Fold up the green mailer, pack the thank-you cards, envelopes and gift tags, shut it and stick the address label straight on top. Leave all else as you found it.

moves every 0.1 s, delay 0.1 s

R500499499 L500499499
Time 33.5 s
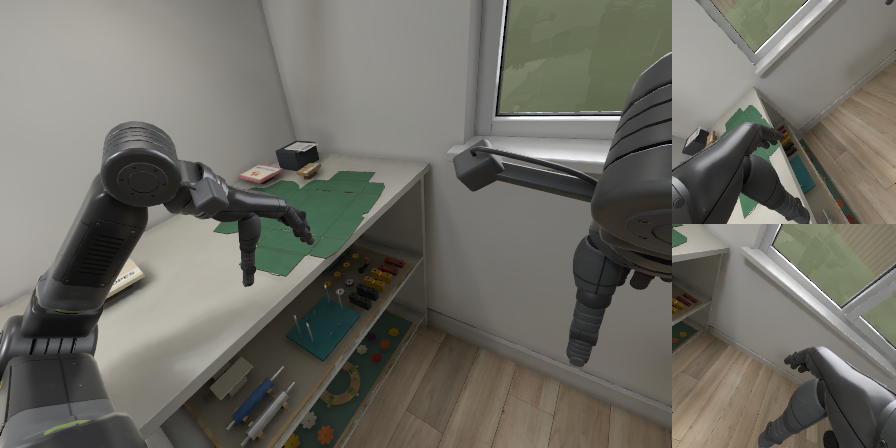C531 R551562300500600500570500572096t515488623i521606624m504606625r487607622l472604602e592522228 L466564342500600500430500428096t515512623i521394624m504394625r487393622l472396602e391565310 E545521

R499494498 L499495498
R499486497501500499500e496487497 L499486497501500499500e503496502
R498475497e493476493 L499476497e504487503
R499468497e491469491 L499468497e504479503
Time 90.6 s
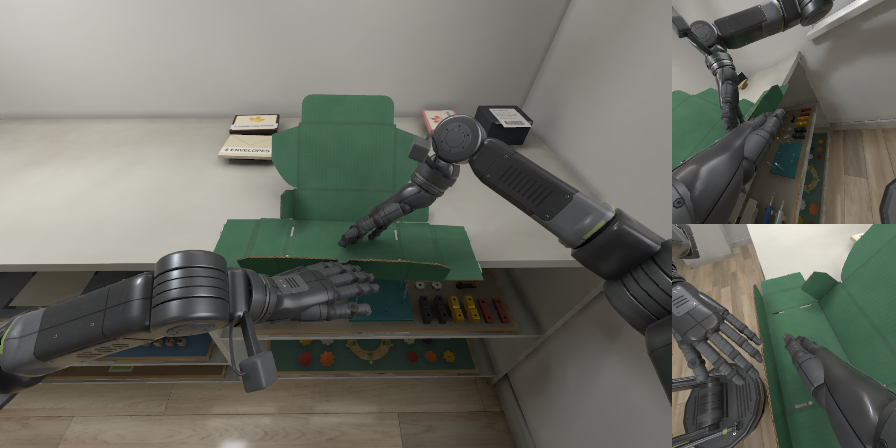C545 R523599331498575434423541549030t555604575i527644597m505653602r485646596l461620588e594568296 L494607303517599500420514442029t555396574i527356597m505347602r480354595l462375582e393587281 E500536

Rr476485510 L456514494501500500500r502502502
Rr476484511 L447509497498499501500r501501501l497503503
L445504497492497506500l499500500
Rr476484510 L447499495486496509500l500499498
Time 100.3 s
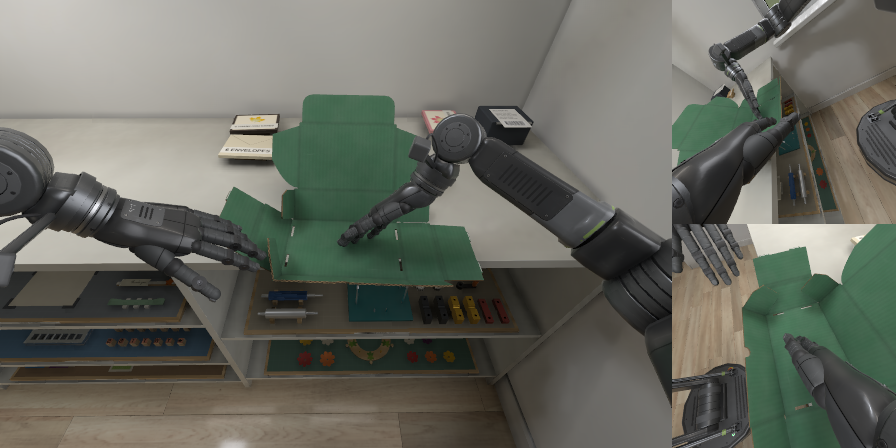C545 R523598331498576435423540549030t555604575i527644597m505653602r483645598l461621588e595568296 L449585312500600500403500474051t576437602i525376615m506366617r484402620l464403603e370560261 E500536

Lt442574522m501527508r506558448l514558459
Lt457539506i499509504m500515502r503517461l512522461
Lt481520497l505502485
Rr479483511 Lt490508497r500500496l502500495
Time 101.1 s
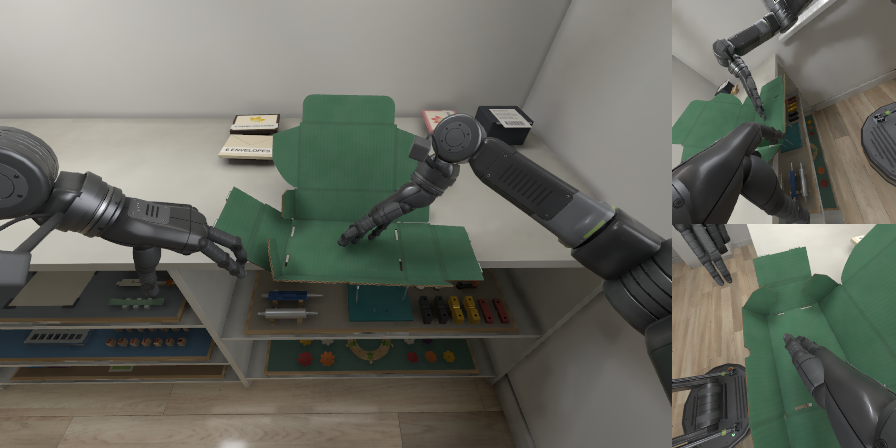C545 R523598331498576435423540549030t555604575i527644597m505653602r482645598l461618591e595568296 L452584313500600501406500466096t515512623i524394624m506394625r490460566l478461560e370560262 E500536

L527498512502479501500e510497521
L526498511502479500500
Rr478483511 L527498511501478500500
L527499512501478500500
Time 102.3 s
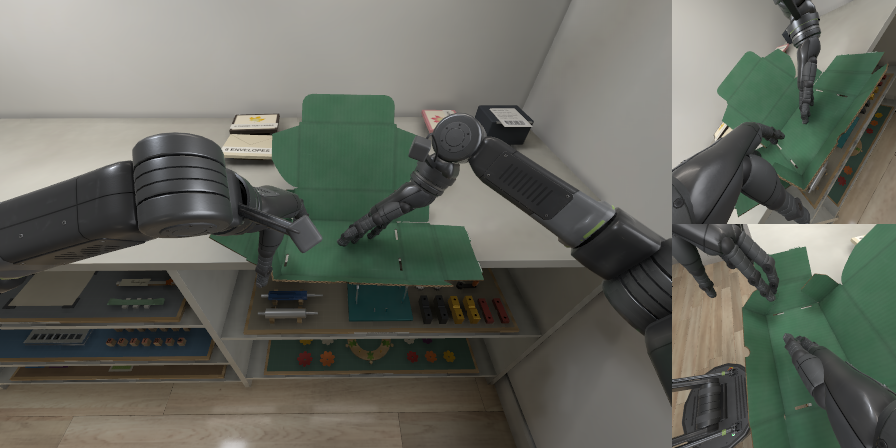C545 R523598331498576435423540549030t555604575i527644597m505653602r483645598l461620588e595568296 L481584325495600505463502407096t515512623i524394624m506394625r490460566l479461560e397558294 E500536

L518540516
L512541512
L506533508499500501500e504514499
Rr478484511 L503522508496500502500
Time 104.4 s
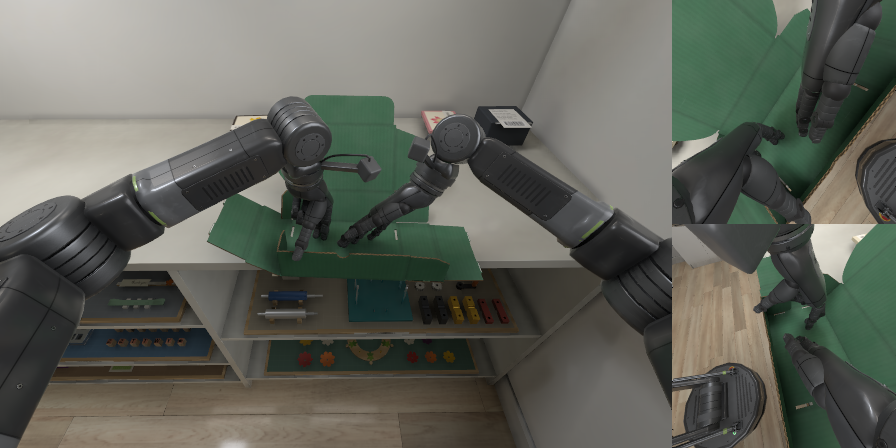C545 R523598331498575434423541548030t555604575i527644597m505653602r480645597l461620588e594568296 L488600343478588458471453417096t516515622i524394624m506395625r490460566l479461560e424560306 E500536

R509477496r483482512
R513465493493502494500r491487509 Lt497487503m501497501
R515454493496501496500r504501501 Lt497487504m501496501
R524464497503498497500r513508496 Lt497486504m501495501
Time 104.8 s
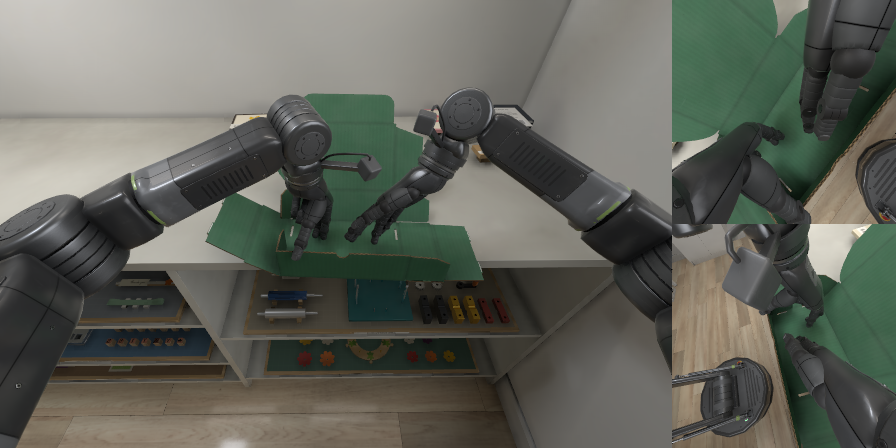C545 R527587328501570429426548547030t555604575i527644597m505653602r465630608l458620589e594563296 L488600342478588458472453417096t516515622i523394624m506396625r490460566l479461560e423560305 E500536

R534482503511496498500r514510493 Lt497486504
R544499508516494498500r510511491 Lt497485504m501495500
R548504511519493498500r506507494 L499510498m501495500
R548507511520492498500r503504496e531498476 Lt497485504
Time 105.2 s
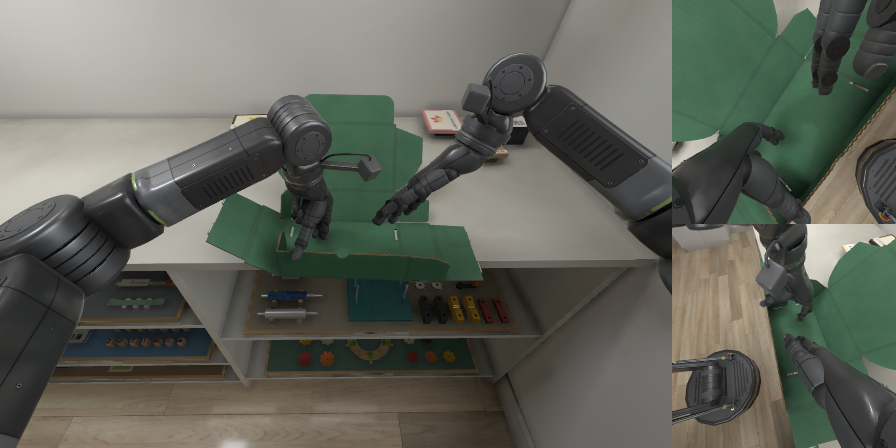C545 R540581330507580441425543549030t555604575i527644597m505653602r480643600l461621588e601558293 L488600342478588458472453417096t515514622i524394624m506395626r490460566l479461560e423560306 E500536

R548508511520492498500e531498474 Lt497484504m502494500
R547508511520492498500
R547509511520492498500 Lt498483504
R547508511520492498500 Lm502494500
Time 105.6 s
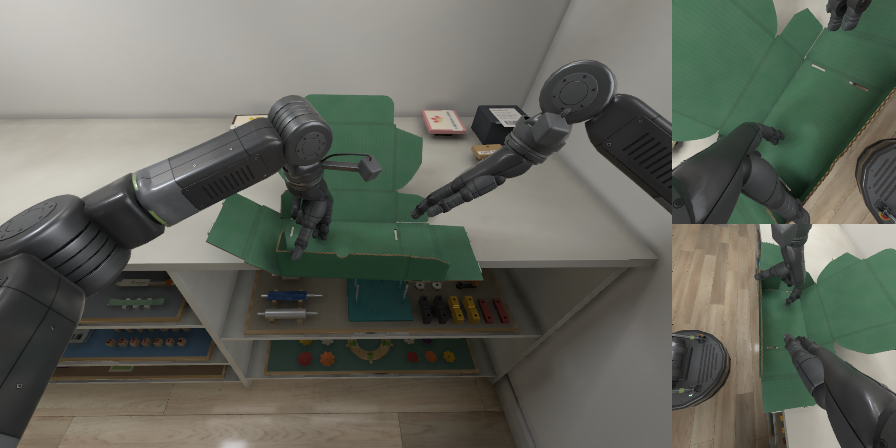C545 R561585336515594469420530551030t555604575i527644597m505653602r482645597l461621588e615558281 L488600342478588457472452417096t515514622i524394624m506395625r490460566l479461560e423560306 E500536

R546510512520493498500
R535517521515493499500 Lt498483504m502493500
R521528532510494499500
R510535541505494499500
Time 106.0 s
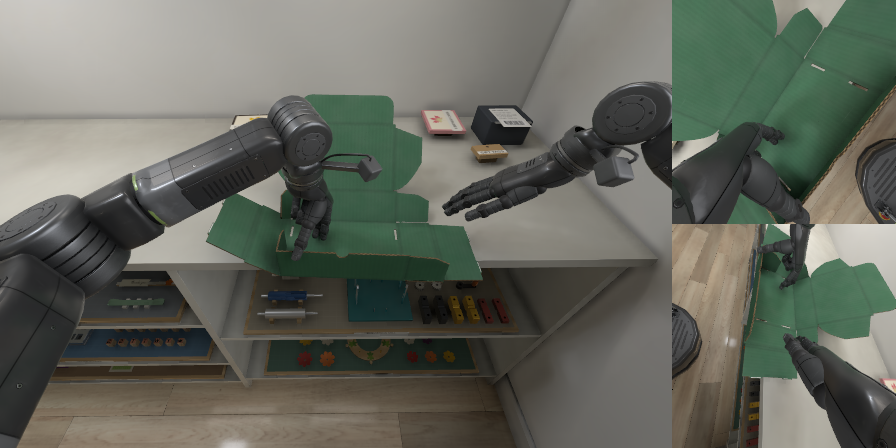C545 R575590342518598489416521550030t555604575i527644597m505653602r482645597l461621588e621560273 L488600342478588458472453416096t515513623i524394624m506394625r490460566l479461560e423560306 E500536

R505536543504494499500 Lm503494500
R500532544504494499500e478509524 Lt499483504
R491527543504494500500e473506528
R480519542502494500500 Lm503493499
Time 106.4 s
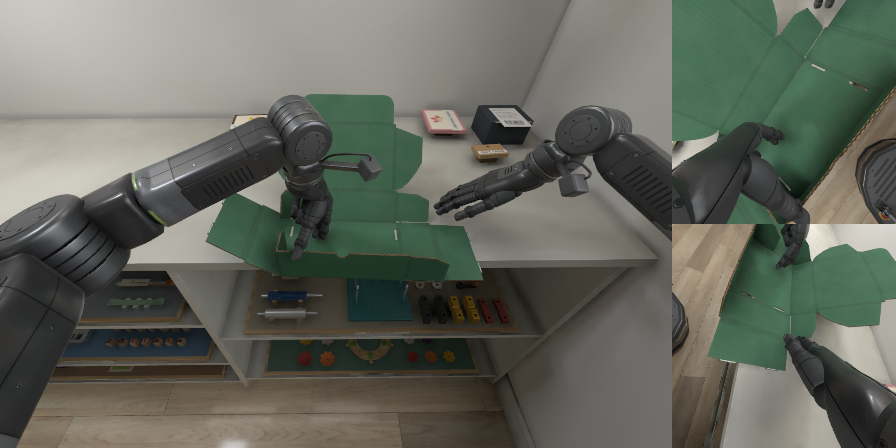C545 R577604360519598496412519543030t555604575i527644597m505653602r482645597l461621588e612564282 L488599342478588458472453416096t515513623i524394624m506394626r490460566l479461560e423560306 E500536

R474512538501493500500
R484502518500494499500 Lm503493499
R501494493499495499500 Lt498482504
R508485475498495498500 Lm505493500
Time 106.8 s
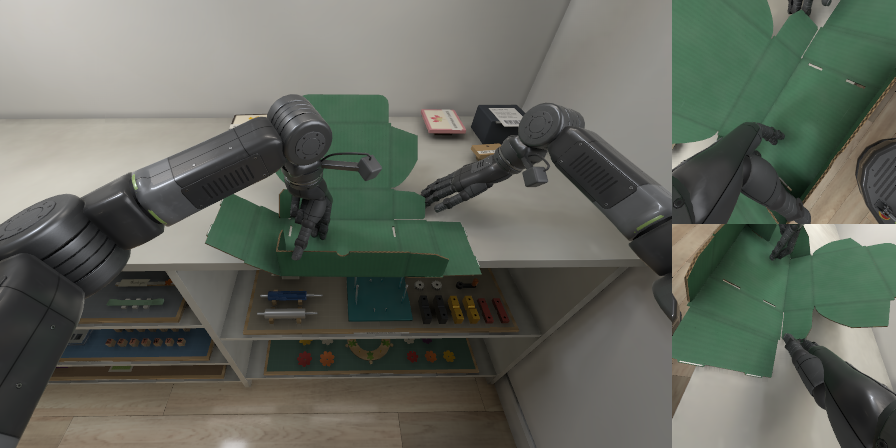C545 R572607369520598498409519538028t555604575i524640600m505653602r482645597l461621588e603565290 L488600342478588457473452417096t516513623i524394624m505394625r490460566l479461560e423560305 E500536

R507479471498495498500i503503496
R498474473498495497500i502502497 Lt497482504m505493500
R490475475497496497500
R481477476496499498500i501500500
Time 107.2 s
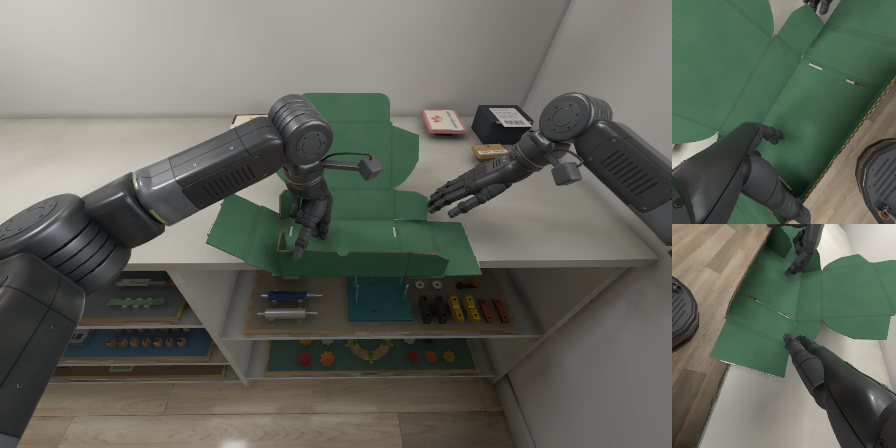C545 R574599359523597497408523532030t555604575i528644595m504653602r482645597l461621588e610563285 L488599342477588457473452416096t516512623i524394624m505393625r490460566l479461560e424560306 E500536

R476481476496502498500i499499502 Lt496482504m506494500
R471485479496504498500e501493500
R468490482496504498500 Lt496482504
R465494485496507498500 Lt496482504
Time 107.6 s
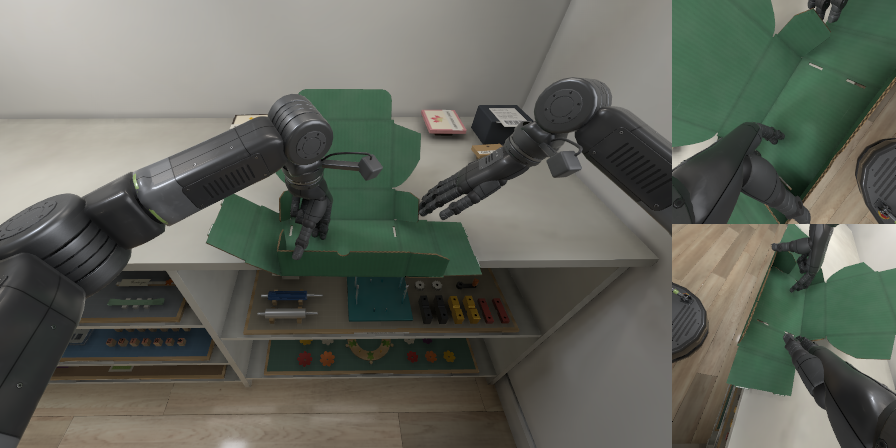C545 R565592350526596492409527533029t555604575i527644597m504652603r482645597l461621588e611560284 L488599342477587457473452416096t516512623i524394624m506393625r490460566l479461560e424560306 E500536

R464497487495511498500m501501499
R463500489495515497500 Lm506494500
R463503491494517498500m501501499 Lt496482504
R463506495495519498500m501501499
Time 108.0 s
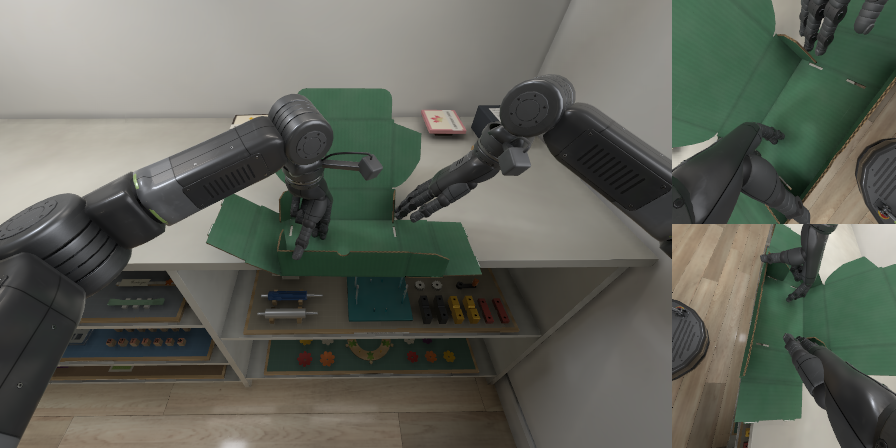C545 R550592344526595481418532547030t555604575i527644597m504653602r482645597l461621588e607560289 L488599342477587457473452416096t516512623i524394624m506393625r490460566l479461560e424560306 E500536

R464508499495520498500 Lt495482504m506495500
R468509503497520498500
R474510505498518498500
R481509506499515499500e488499508 Lm506495500
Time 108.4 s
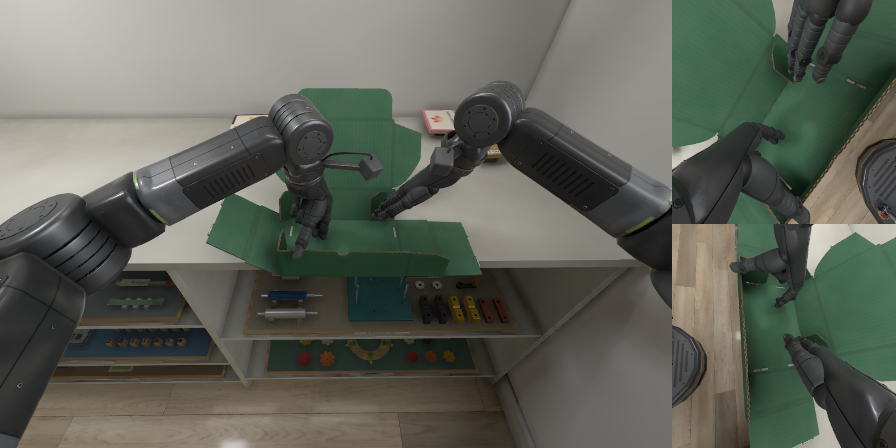C545 R538595344522593470433537565030t555604575i527644597m505654602r482645597l461621588e600561294 L488599342478588457473452416096t516512623i524394624m506393625r490460566l479461560e424560306 E500536

R487508505499511499500
R501499501500500500500
R515493496501488501500
R526488495502481502500 Lt495482503
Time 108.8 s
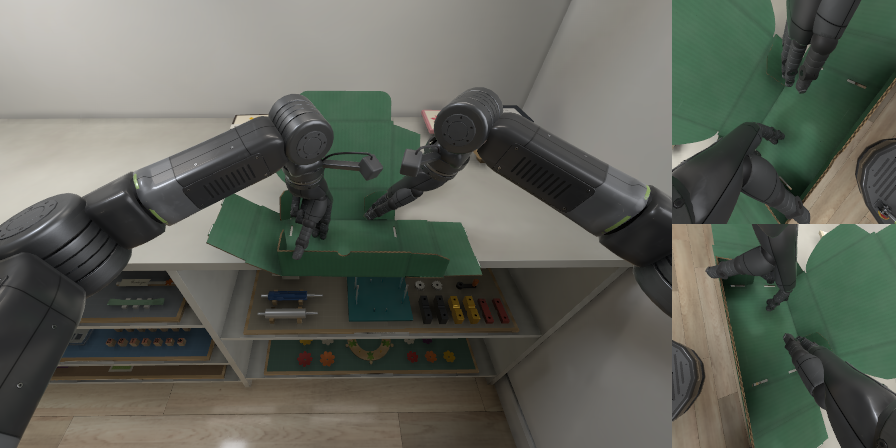C545 R536596344521592468437538568030t555604575i527644597m505654601r482645597l461621588e598560295 L488599342478588457473452416096t516512623i524394624m506393625r490460566l479461560e424560306 E500536

R530489496502480502500 Lm506495499
R522493498502486501500m499500500 Lt495482503
R510497500
R500499500500498500500 Lt496483503
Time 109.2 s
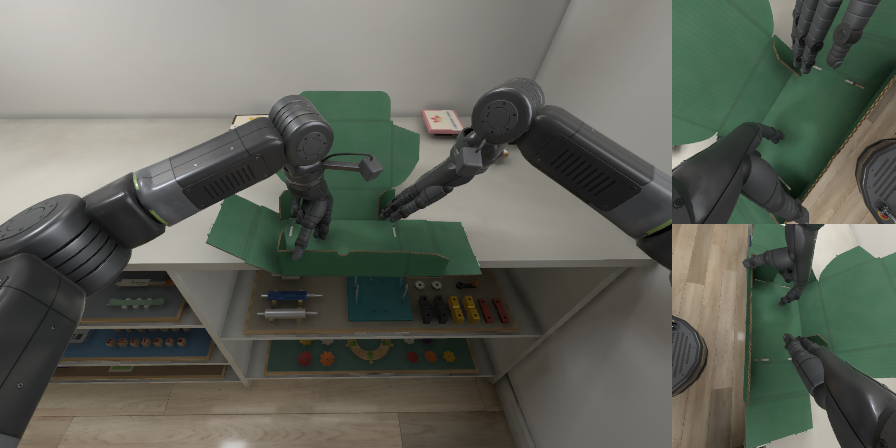C545 R545592343525594476423534554030t555604575i527644597m504654601r482645597l461621588e604559291 L488600342478588457473452416096t514511623i524394624m509393625r490460566l479461560e424560306 E500536

R499499501 Lm503495500
R499500501 Lt496484503m502495500
hold
Lm501495501
Lm500495501
R498501501 Lt497484504
Lm500495500
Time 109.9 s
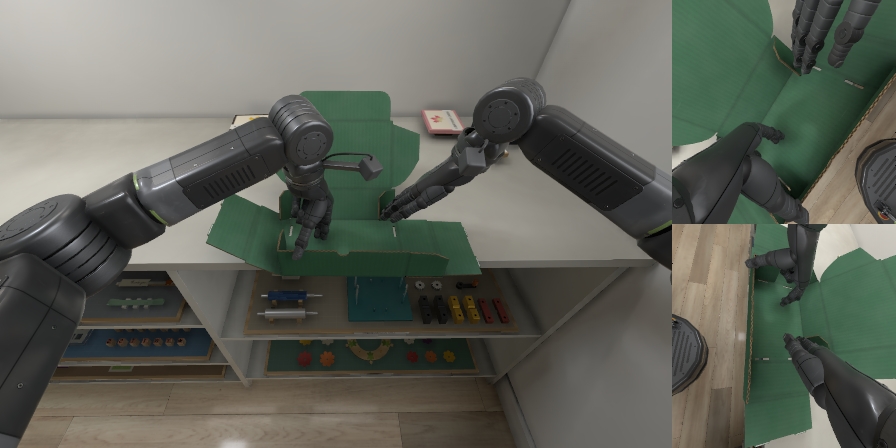C545 R545592343525594476422534553030t555604575i527644597m504654602r482645597l461621588e604559291 L488600342478588457472452417096t514512623i524394624m509394625r490460566l479461560e424560306 E500536

Lm500494500
R499500501 Lm499494500
Lt498484504
Lm499494500
R503493501500498500500
